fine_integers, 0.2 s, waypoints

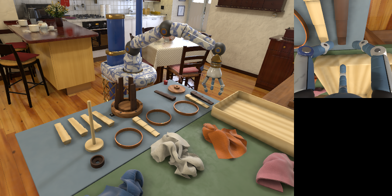R 652 164 90, 6 0 -100, 54 84 3, 65, tips 0 -32 147, 28 16 147, -50 29 146. Base. Camera 1162 -840 598, -65 59 -49, 66 75 4
65193,16414,8963,8672,29629,226,6543,0,-3208,14653,2758,1620,14683,-5038,2889,14641,0,0,0

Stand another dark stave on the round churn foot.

65258,16132,7134,8736,29610,224,6535,0,-3260,14645,2798,1650,14681,-5040,2898,14634,0,14,0
